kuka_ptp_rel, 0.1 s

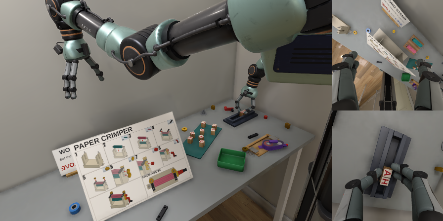R joints -43 57 68 106 -34 -38, 174 -599 857, 22 15 -96, 95 -26 17, 22, tips 0 -21 146, 12 15 146, -12 21 147. L joints 62 -21 51 -11 -115 104, 639 40 1239, 0 0 -100, 0 -100 0, 126, tips 0 75 145, 12 -74 147, -12 -74 147. Torso joints 932. Base. Camera 132 526 1472, 37 -79 -48, -92 -38 -9

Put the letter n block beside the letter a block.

R: PTP_REL {A1 -0.38, A2 0.88, A3 3.27, A4 -3.31, A5 0.02, A6 3.46}
R: GRIP(27.5)
L: PTP_REL {A1 0.04, A2 0.04, A3 -0.08, A4 0.05, A5 0.04, A6 0.00}
